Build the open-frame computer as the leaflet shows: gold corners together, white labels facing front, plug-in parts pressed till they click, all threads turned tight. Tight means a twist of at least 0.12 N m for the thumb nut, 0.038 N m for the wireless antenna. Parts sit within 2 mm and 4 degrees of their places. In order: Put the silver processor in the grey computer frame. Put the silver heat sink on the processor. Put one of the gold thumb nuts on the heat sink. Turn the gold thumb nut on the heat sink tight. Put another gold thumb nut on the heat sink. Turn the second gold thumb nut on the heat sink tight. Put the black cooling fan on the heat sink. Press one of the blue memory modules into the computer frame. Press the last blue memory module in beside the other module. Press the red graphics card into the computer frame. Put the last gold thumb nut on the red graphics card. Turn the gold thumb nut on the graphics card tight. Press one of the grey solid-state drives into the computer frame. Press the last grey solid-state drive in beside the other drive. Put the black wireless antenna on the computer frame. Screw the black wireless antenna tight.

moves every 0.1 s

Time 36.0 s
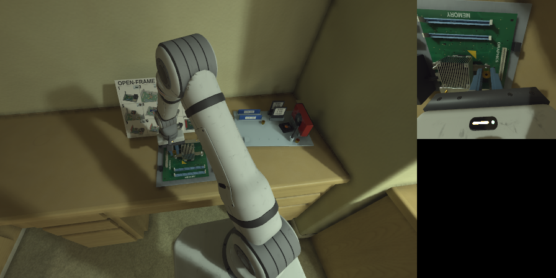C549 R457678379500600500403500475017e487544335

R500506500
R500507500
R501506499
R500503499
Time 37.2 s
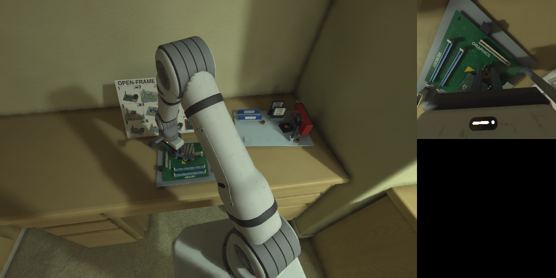C549 R457681379499600500431499572017e487545336

R500503499500556500500
R499503499500556500500
R499503499500556500500
R499503500500556500500
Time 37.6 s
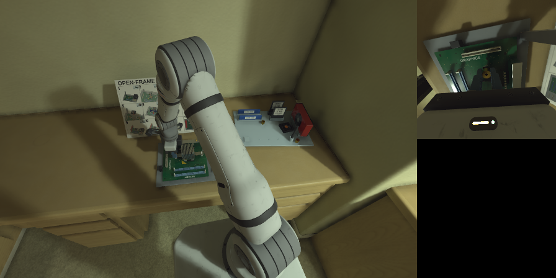C549 R457681379500600500507500600017e486545336

R499503500500556500500
R499503500500556500500
R499503500500556500500
R499503500500556500500
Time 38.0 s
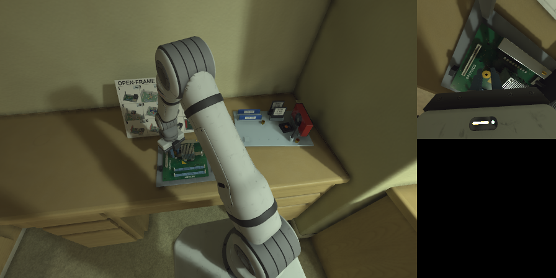C549 R457681379500600500579500562017e486545336

R500503500500556500500
R500503500500556500500
R500503500500556500500
R500503500500556500500
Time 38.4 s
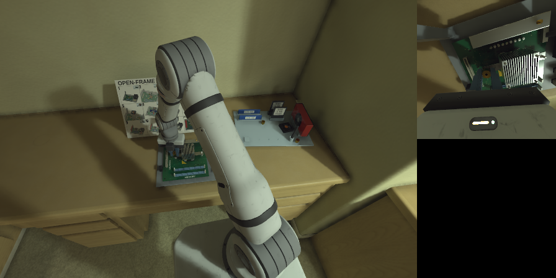C549 R457681379499600500599501483017e487545336

R500503500500556500500
R500503500500556500500
R500503500500556500500
R500503500500556499500
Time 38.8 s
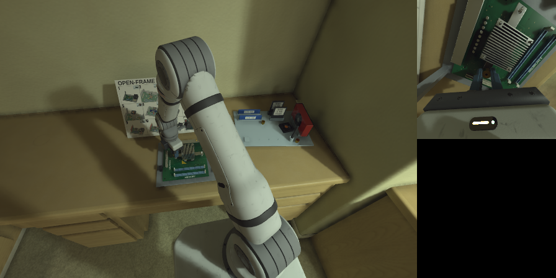C549 R457681379499600500554500416017e487545336

R500503500500556499500
R500503500500556500500
R500502500500556500500
R500502500500553500500
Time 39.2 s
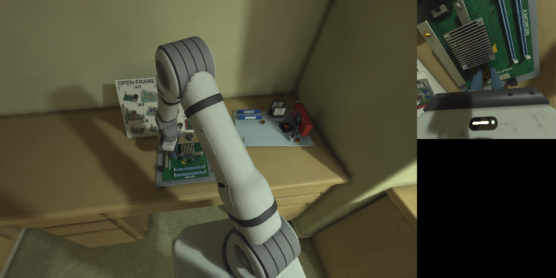C549 R457681379499600500475500403017e487546336

R500502500500533500500
R500502499500512500500
hold
hold
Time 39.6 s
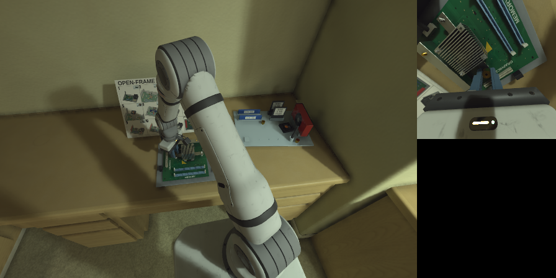C549 R457681379499600500456500410017e487545336

R500502499500500500510
R500502499500500500508
hold
hold
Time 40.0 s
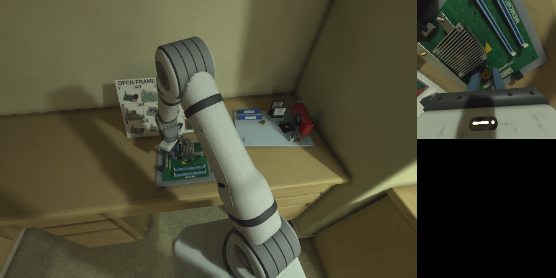C549 R457681379499600500456500410025e487546336

R500500500500496500500
R500500500500477500500
R500500500500457500500
R501500500500447500500
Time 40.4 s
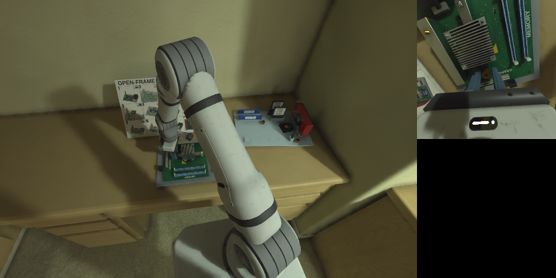C549 R457681379499600500498500400025e486546336

R500500500500445500500
R500500500500444500500
R500499500500444500500
R500499500500445500500
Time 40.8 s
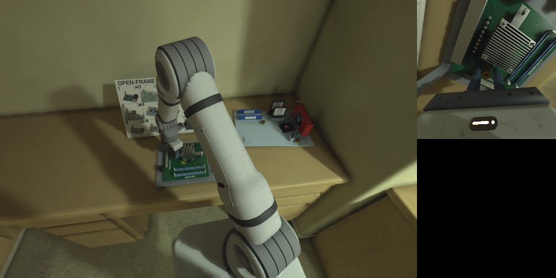C549 R457681379499600500573501432025e486546336

R500500500499445500500
R500500500499445500500
R500500500500445500500
R500500500500445500500
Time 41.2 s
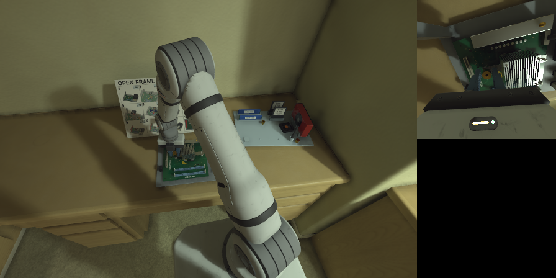C549 R457681379500600500600500508025e486546336

R500500500500444500500
R500500500500444500500
R501500499500445500500
R500500499500445500500
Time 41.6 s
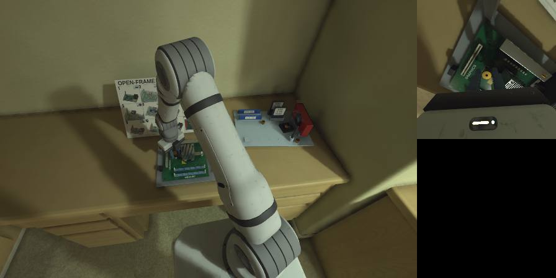C549 R457681379500600500561500579025e486546336

R500500500500445500500
R500500500500445500500
R500499500500444500500
R500499500500444500500
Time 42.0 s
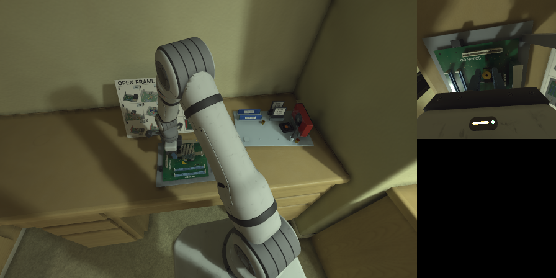C549 R457681379500600500482500598025e486546336

R500500500500445500500
R500500500500445500500
R500500500500445500500
R500500500500445500500
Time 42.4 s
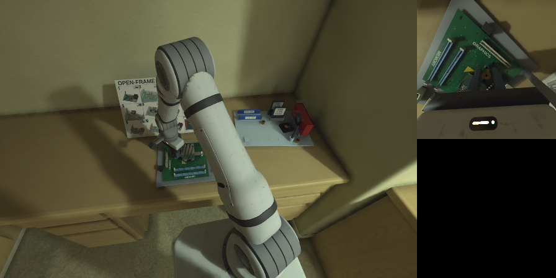C549 R457681379500600500415500553025e486546336

R500500500500444500500
R500500500500444500500
R500499500499449500500
R500499500499468500500
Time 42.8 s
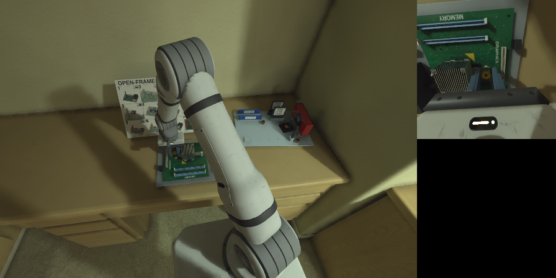C549 R457681379500600500402500479025e486546336

R501500500
hold
R500500499500500500489
hold
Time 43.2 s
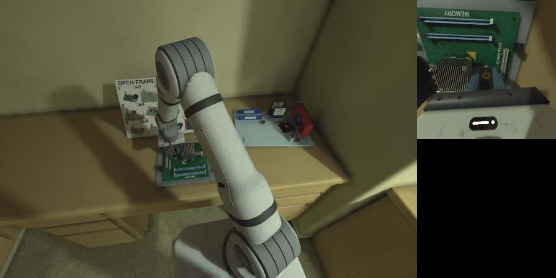C549 R457681379500600500403500475024e486546336

hold
hold
R500500500500504500500
R500500500501523500500
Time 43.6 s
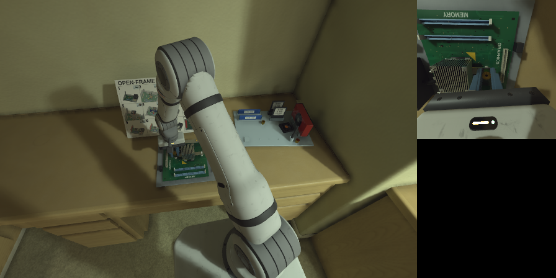C549 R457681379500600500402500482018e486546336

R500500500501544500496
R500500500500554500500
R500500500500555500500
R500500500500555500500
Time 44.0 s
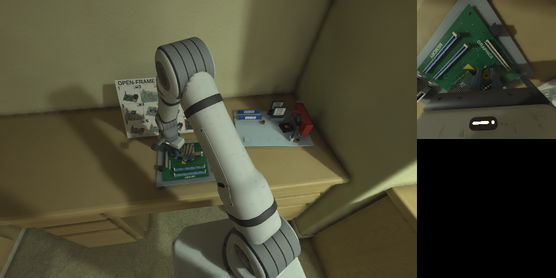C549 R457681379500600500418500557018e486546336

R500500500500555500500
R500500500500555500500
R500500500500556499500
R500500500500556499500
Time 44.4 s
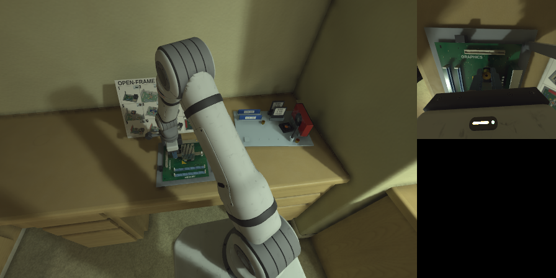C549 R457681379500600500487500599018e486546336

R500499500500555500500
R500499500500555500500
R500499500500555500500
R500499499500556500500
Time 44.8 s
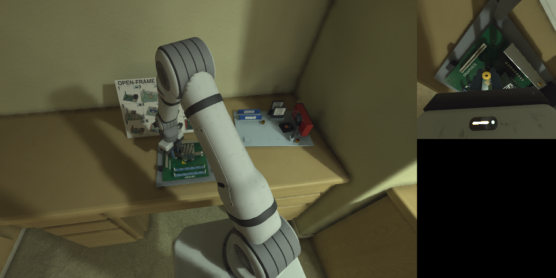C549 R457681379499600500565501576018e486546336

R500499499500556499500
R500499499500555499500
R500499499500555500500
R500499499500555500500
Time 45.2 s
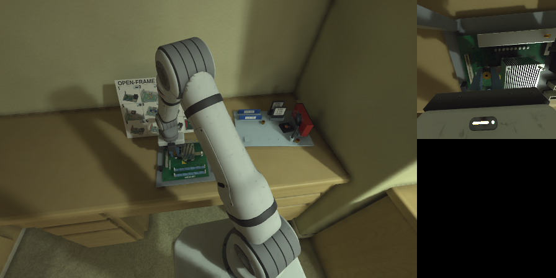C549 R457682379500600500600500503018e486546336

R500499499500556500500
R500499499500556500500
R500499499500555499500
R500499499500555499500
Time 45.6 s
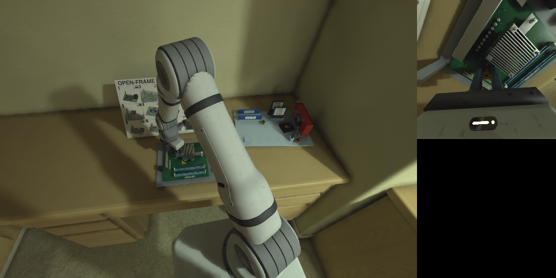C549 R457682379500600500570500428018e486546336

R499499499500555500500
R499499499500556500500
R499499499500556500500
R499499500501555500500
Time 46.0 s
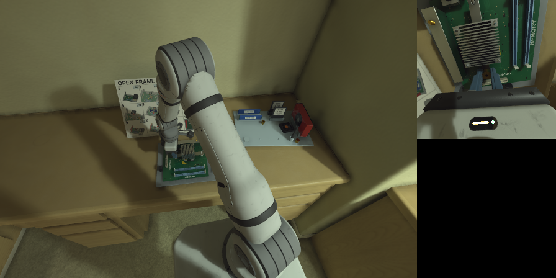C549 R457682379499600500493500400018e486546336

R499499500501551500500
R499499500500532500500
R499499500500512500500
hold
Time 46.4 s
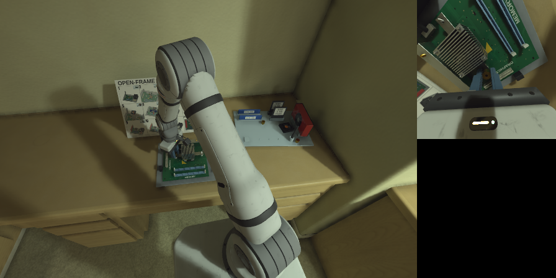C549 R457682379500600500455500410018e486546336

hold
R499499500500499500510
R499499500500499500508
hold
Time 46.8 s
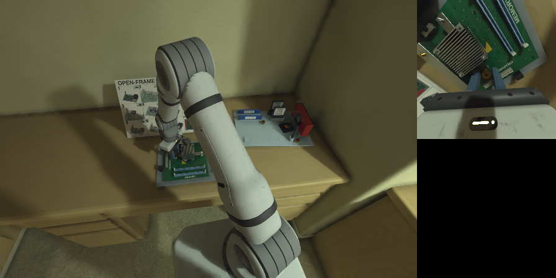C549 R457681379500600500456500410027e486546336

hold
R500500500500496500500
R500500500500477500500
R501500500500456500500
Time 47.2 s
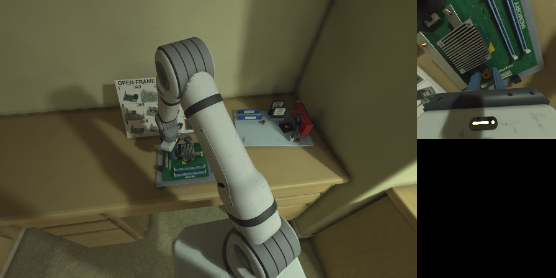C549 R457681379500600500478500402026e486546336

R501500500500447500500
R500500500500445500500
R500499499500444500500
R500499499500445500500
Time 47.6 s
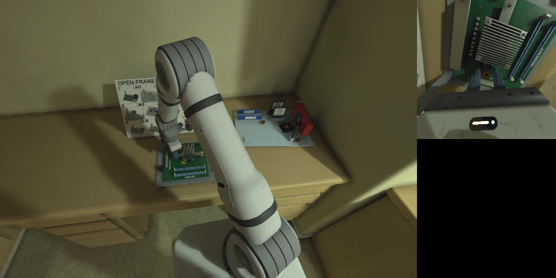C549 R457681379500600500557500418026e486546336

R500500500499445500500
R500500500499444500500
R500500500500444500500
R500500500500445500500
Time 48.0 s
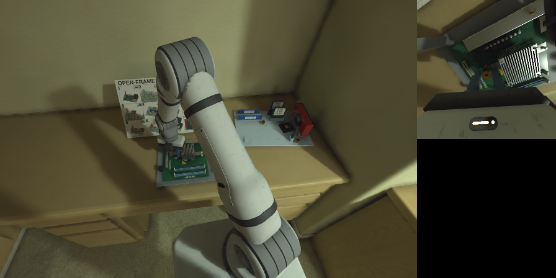C549 R457681379500600500599500488026e486546336

R500500500500445500500
R500500500500445500500
R500499500499445500500
R500499500499445500500
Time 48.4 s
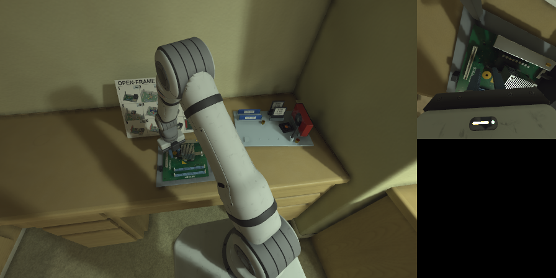C549 R457681379500600500576500565026e486546336

R500500500500445500500
R500500500500444500500
R500500499500444500500
R500500500500445500500
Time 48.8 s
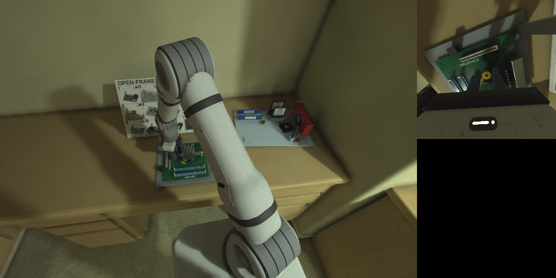C549 R457682379500600500503500600026e486546336

R500500500500445500500
R500499500500445500500
R501500500499445500500
R500500500499444500500
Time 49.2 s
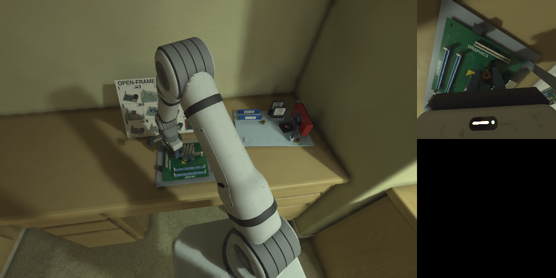C549 R457681379500600500428500570026e486546336

R500500500500444501500
R500499499500445501500
R501499499500445500500
R500500500500448500500
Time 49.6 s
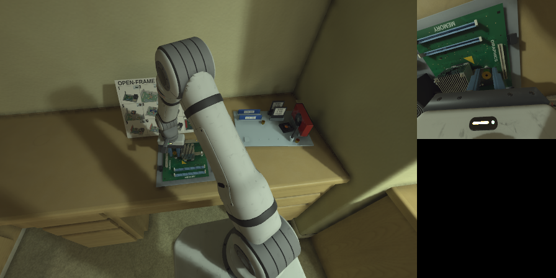C549 R457681379500600500400500494026e486546336

R500500500500468500500
R500500500500489500500
hold
R500500500500500500488
hold
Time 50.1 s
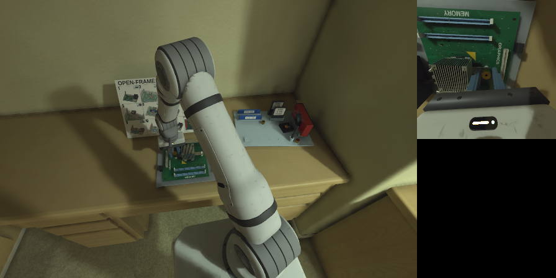C549 R457681379500600500403500475026e486546336

hold
hold
hold
hold
R500499500500504500500
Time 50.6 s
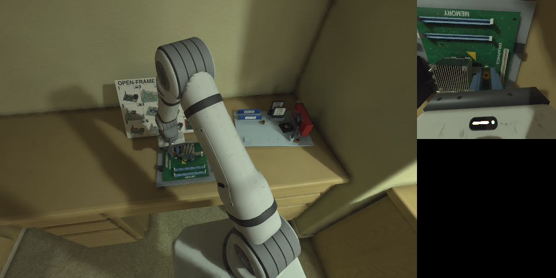C549 R457681379500600500403500475018e486546336

R500499500500523500500
R500499500500544500500
R500499500500554500500
R500499500500555500500
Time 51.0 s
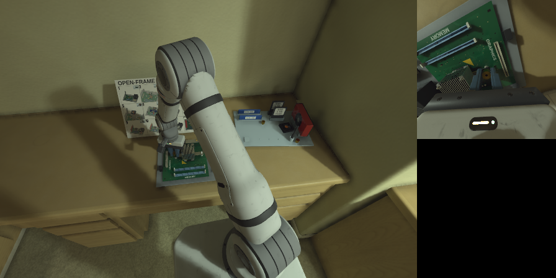C549 R457681379500600500404500529018e486546336

R500499500500555500500
R500499500500555500500
R500499500500555499500
R500499500500556499500
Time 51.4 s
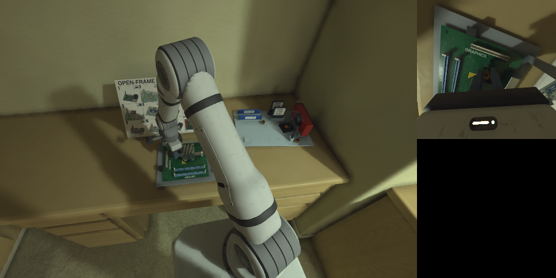C549 R457681379500600500457500590018e486546336

R500499500501556500500
R500499500501555500500
R500499500500555500500
R500499500500555500500
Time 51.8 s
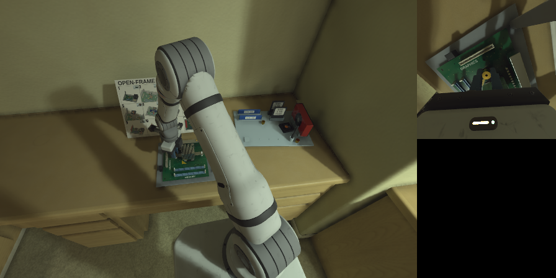C549 R457682379500600500538500592018e486546336

R500499499500556500500
R500499499500556500500
R500499499500555500500
R500499499500555500500
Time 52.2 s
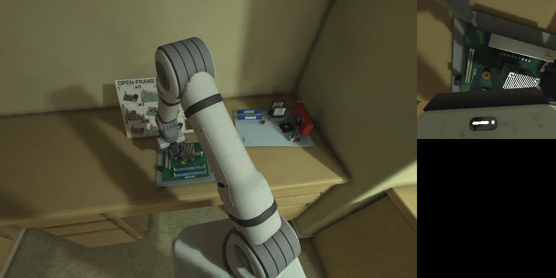C549 R457682379500600500594500534018e486546336

R500499499500555500500
R500499499500556500500
R500499499500556500500
R500499499500555500500
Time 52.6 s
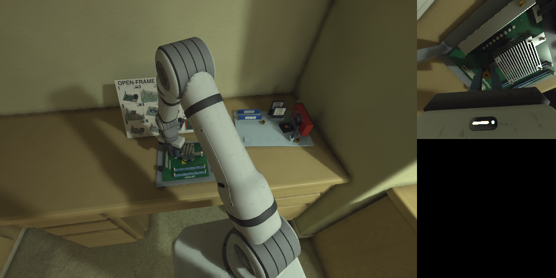C549 R457682379499600500588500453018e486546336

R500499499500555500500
R500499499500555500500
R500499499500556500500
R500499500500556499500
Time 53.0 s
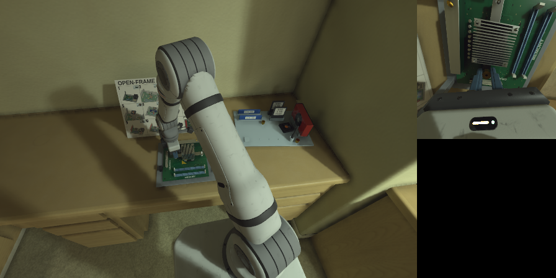C549 R457682379499600500525500403018e487546336

R500499500500555499500
R500499500500551500500
R499499500500532500500
R500499500501512500500
